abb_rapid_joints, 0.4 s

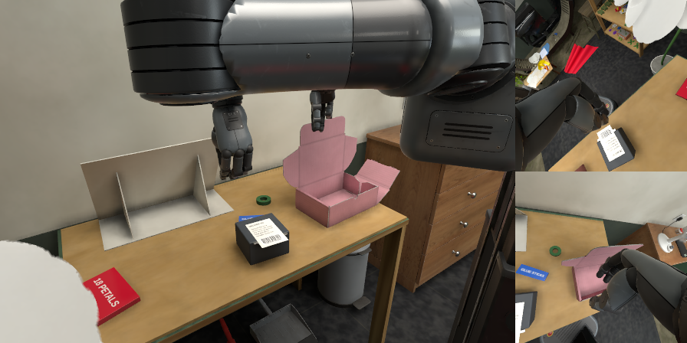R joints 117 90 -123 133 -92 77 -45, 365 -219 326, -9 33 -94, 23 -91 -35, 40, tips 16 19 124, 26 75 125, 6 75 125, -13 40 66. L joints 74 64 -72 126 99 -97 -142, 454 139 316, 27 -22 -94, 73 -59 35, 0, tips 17 -40 123, 24 -51 124, 6 -50 124, -13 -51 121. Torso joints 763. Base. Camera 111 655 592, 42 -81 -41, -89 -45 -3
T_ROB_R: MoveAbsJ [116.9,90.1,-123.3,133.4,-92.3,76.7,-45.0], vmax, fine, tool0;
T_ROB_R: g_MoveTo 39.8;
T_ROB_R: Set_thumb [16.5,18.7,123.8];
T_ROB_R: Set_index [26.1,75.0,124.7];
T_ROB_R: Set_middle [5.6,75.1,124.9];
T_ROB_R: Set_ring [-13.1,40.3,66.4];
T_ROB_L: MoveAbsJ [74.2,64.1,-72.0,125.9,98.9,-97.5,-142.2], vmax, fine, tool0;
T_ROB_L: g_MoveTo 0.0;
T_ROB_L: Set_thumb [16.8,-40.0,122.9];
T_ROB_L: Set_index [23.9,-51.5,124.4];
T_ROB_L: Set_middle [5.6,-50.0,123.7];
T_ROB_L: Set_ring [-13.0,-51.4,120.8];
Set_torso [762.8];
Set_base [0.0,0.0,0.0];

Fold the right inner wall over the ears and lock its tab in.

T_ROB_R: MoveAbsJ [116.8,90.0,-123.3,133.5,-92.3,76.7,-44.8], vmax, fine, tool0;
T_ROB_R: Set_thumb [16.6,18.5,123.8];
T_ROB_R: Set_index [26.3,75.0,124.7];
T_ROB_R: Set_ring [-13.3,40.3,66.5];
T_ROB_L: MoveAbsJ [74.1,64.3,-72.0,126.0,98.9,-97.4,-142.3], vmax, fine, tool0;
T_ROB_L: Set_thumb [17.5,-42.8,122.4];
T_ROB_L: Set_index [23.8,-49.6,123.9];
T_ROB_L: Set_middle [5.6,-49.6,124.0];
T_ROB_L: Set_ring [-13.4,-51.0,121.1];
Set_base [-27.6,3.2,-13.9];
